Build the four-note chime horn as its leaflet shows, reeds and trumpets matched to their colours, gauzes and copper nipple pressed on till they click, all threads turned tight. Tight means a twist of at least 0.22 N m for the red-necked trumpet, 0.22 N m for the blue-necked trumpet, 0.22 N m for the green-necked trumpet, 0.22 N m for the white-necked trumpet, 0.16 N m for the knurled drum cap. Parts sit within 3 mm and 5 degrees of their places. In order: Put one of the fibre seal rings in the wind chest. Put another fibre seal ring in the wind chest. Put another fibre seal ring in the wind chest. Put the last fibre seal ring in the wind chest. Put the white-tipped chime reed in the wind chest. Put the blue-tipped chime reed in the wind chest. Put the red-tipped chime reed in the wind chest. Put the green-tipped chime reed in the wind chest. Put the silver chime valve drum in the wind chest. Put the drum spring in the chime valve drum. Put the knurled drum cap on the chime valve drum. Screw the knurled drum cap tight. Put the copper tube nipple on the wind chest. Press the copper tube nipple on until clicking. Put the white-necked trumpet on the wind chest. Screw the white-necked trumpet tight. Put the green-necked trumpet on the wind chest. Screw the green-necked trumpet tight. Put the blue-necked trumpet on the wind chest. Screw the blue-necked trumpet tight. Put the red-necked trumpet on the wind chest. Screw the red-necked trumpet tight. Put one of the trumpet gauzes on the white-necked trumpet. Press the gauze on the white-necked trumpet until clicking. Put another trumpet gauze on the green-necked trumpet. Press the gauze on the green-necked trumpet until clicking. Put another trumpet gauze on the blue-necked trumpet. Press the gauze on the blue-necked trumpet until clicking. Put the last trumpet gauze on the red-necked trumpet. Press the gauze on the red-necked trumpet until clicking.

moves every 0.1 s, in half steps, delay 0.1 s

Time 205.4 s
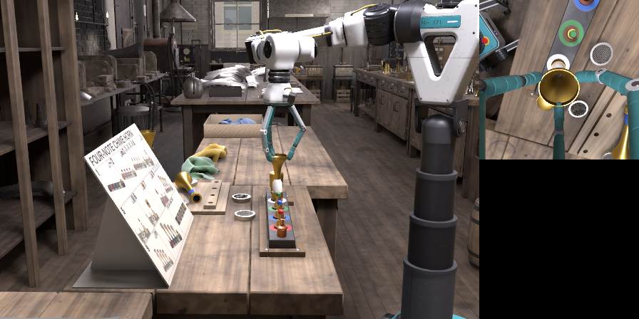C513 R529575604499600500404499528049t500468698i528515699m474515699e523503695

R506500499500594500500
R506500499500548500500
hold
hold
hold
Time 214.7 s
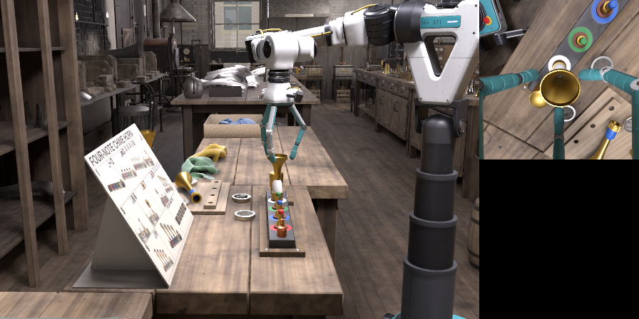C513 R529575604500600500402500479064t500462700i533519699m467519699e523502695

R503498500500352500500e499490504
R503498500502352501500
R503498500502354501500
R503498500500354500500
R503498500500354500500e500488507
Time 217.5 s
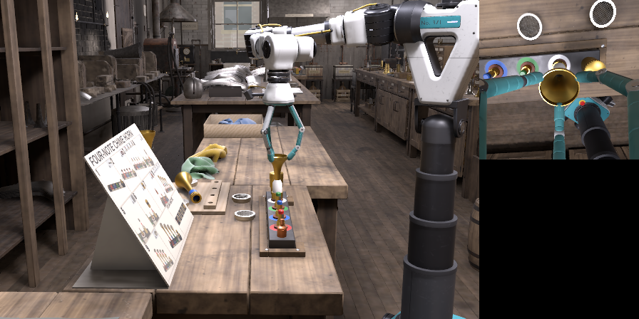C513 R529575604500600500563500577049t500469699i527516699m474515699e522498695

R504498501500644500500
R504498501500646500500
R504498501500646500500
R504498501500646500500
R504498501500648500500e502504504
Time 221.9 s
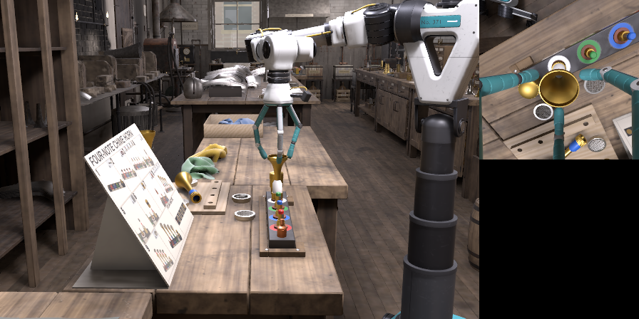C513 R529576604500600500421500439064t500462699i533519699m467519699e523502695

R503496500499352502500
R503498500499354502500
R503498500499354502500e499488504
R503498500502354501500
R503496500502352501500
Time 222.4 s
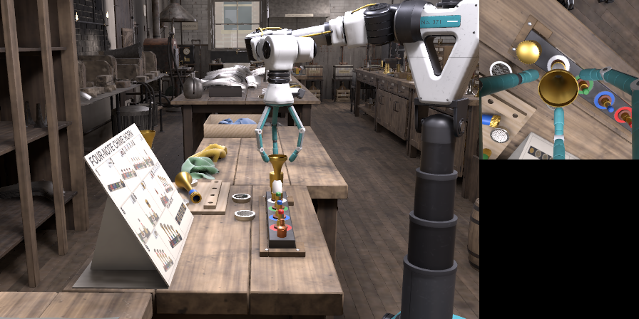C513 R529576604500600499521499402064t500462699i533519699m467519699e523501696

R503496500502352501500
R504498501500352500500
R503498502500354500500
R503498502500354500500e500488507
R503498500500354500500
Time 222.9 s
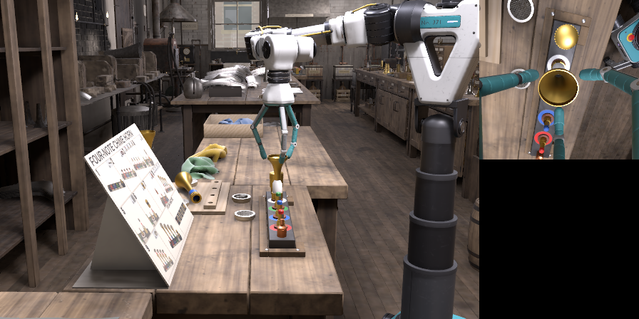C513 R529576604500600500597500476064t500462699i533519699m467519699e522500695

R503498500499362502500t500502500i498499500m502499500
R503498500500402500500t500504500i496497500m504498500
hold
R503496500500484500500t500504500i496497500m504498500
Rt500504501i496498500m504498500
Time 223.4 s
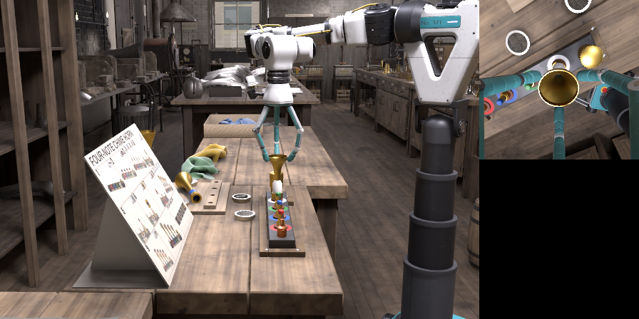C513 R529576604500600500587500550056t500465699i530517699m470517699e522498695

Ri496498500m504498500
Rt500501500i498499500m501499500
Rt500513496i483490495m516490495
Rt500526491i467481487m532481488
Rt500535488i456475481m543475482
R504496501500508500500t500533489m542476482
R504496501500546500500
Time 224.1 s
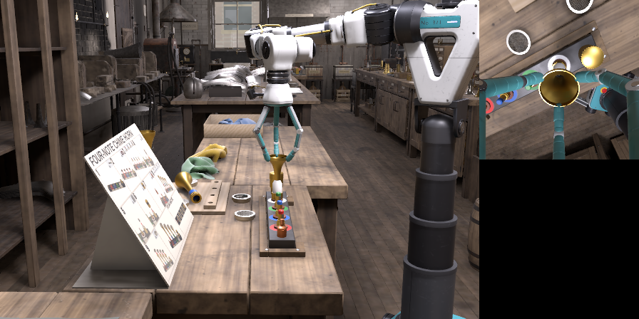C513 R529576604500600500586500551049t500470698i527515699m473515699e522498695

R504496501502590501500m542477482
R504496501500620503500
R506496502499632502500e503500507
R506496502499634502500
R504496501500636500500
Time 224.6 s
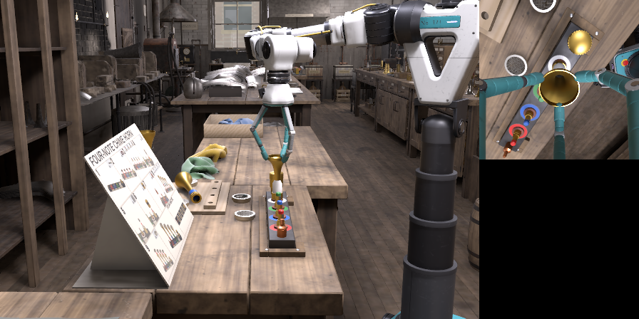C513 R529576604500600500599500490049t500470698i527515699m473516699e522499695

R506496499500636500500
R506496499500636500500
R506496499500634500500e501502506
R506496499500634500500
R506496499500636500500
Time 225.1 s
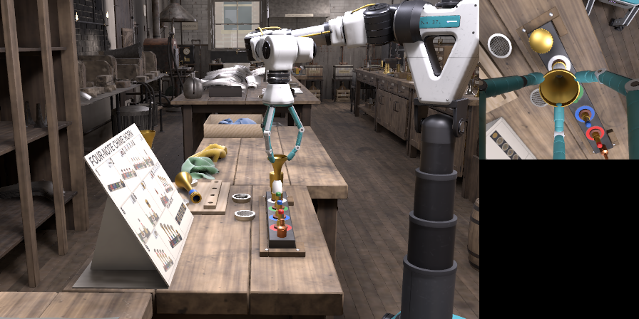C513 R529576604500600500542500409049t500470698i527515699m473516699e523500695

R506496499500636500500
R506496499500636500500
R504496498500634500500t500531490i457477481m543477482e501498506
R504496498500634500500
R504496498500636500500
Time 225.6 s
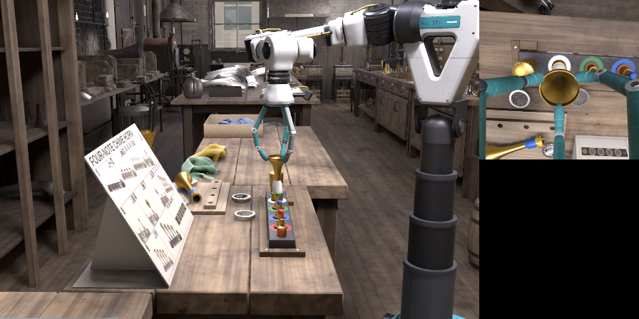C513 R529576604500600500444500417049t500470698i527515699m473516699e523502695

R504496498500636500500
R503496500500636500500
R503496500500634500500
R503496500500632500500
R503496500500612500500e501500508
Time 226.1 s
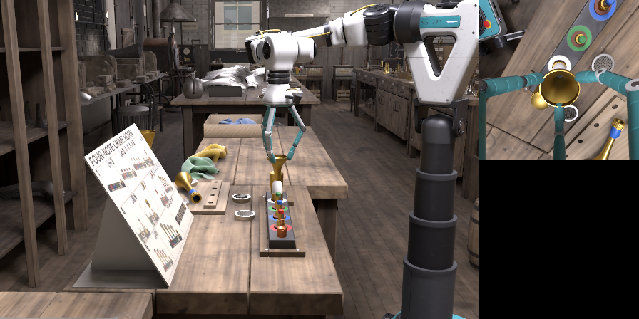C513 R529576604500600500400500505049t500470698i527515699m473516699e523503695

R503496500500588500500
R503496500500564500500
R503496500500546500500i455479481m541475481
R503496500499528502500
Ri453482481m539473482
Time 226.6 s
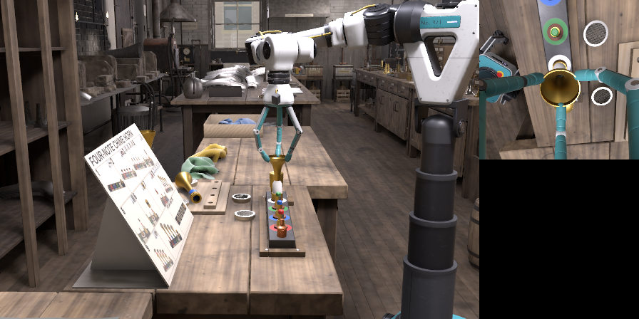C513 R529576604500600500424500565049t500470698i529513699m475518699e523504695

hold
hold
R503496500500510500500i453483481m539471482
R503496500500518500500
R503496500500524500500
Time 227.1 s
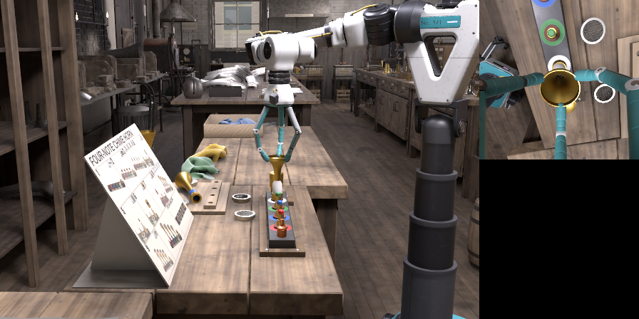C513 R529576604500600500428500569049t500470698i528514699m475518699e523504695

R502496501500522500500
R502496501500516500500i452484481m539471482
hold
hold
Ri451485481m538470482
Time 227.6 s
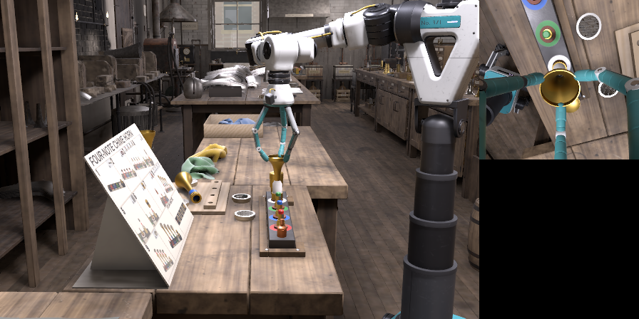C513 R529576604500600500437500577049t500470698i528514699m475518699e523504695

hold
Rt500523493i462488487m530477488
Rt500508498i487496497m511492497
Rt500499500i501500500m500501500
Rt500499500i501501500m499501500
Rt500499500i501501500m498501500
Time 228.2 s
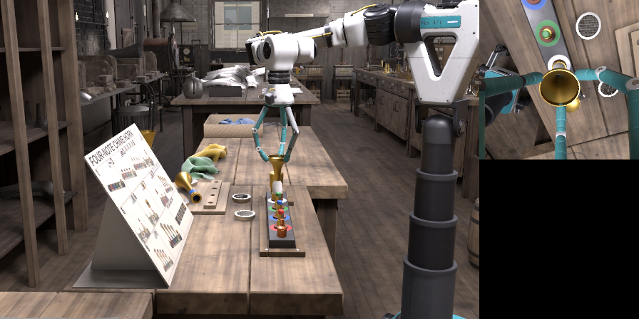C513 R529576604500600500437500578053t500468698i530514699m474519699e523504695

Rt500499500i501502500m498500500
Rt500495500i504504500m495502500
Rt500493501m495501500
Rt500495501i502503500m495500500
hold
R506494499i500501500
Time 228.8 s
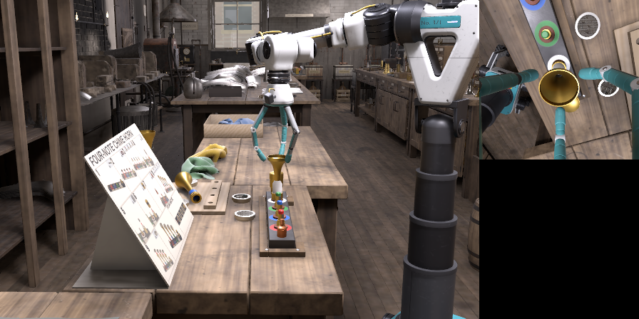C513 R529576604500600500438500578065t500461699i534518699m468520699e523504695

R506474499
R504450501
R503436500
R503436500
R503454500m499500501
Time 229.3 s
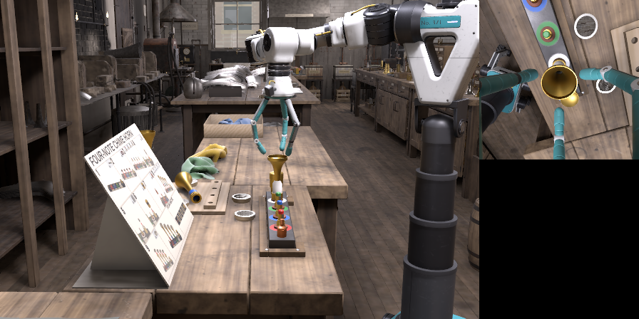C513 R529570604500600500438500578066t500460699i534519699m466520699e523502695

hold
hold
hold
hold
B501500505
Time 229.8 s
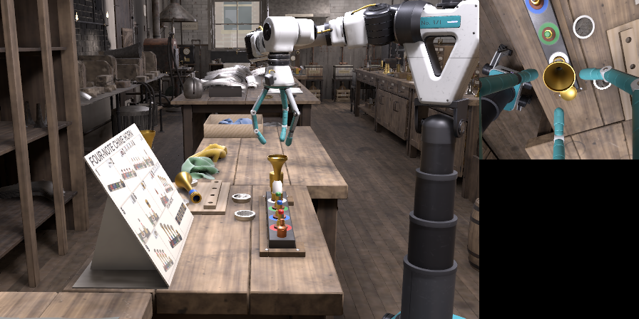C513 R529564604500600500438500578066t500460699i534519699m465520700e522500695

B503499518
B505497536
B507496551
B508495558
B509495558
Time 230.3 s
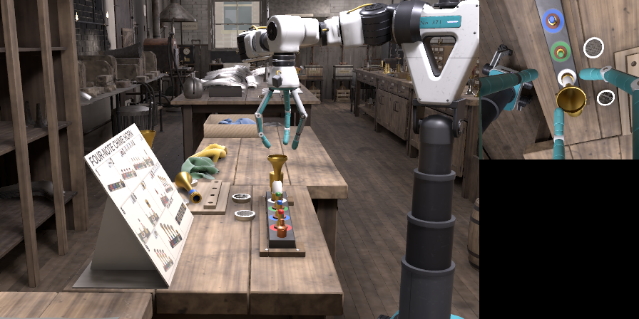C513 R532564589500600500429500570066t500460699i534519699m465520700e516500681

B508496550
B505498534
B502499516
hold
hold
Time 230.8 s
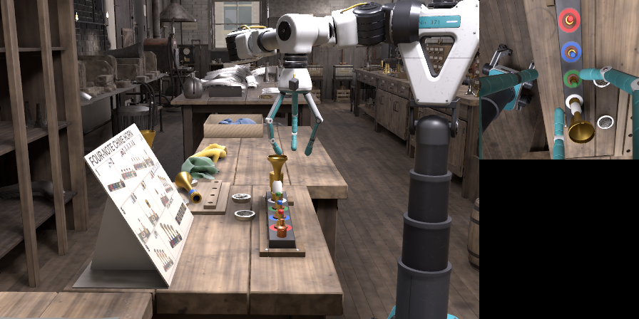C513 R537564572500600501420499561066t500460699i534519699m465520700e508500658

hold
hold
hold
hold
R485484507500502500500t500497501i503502501m498501500
R465472515500506500500
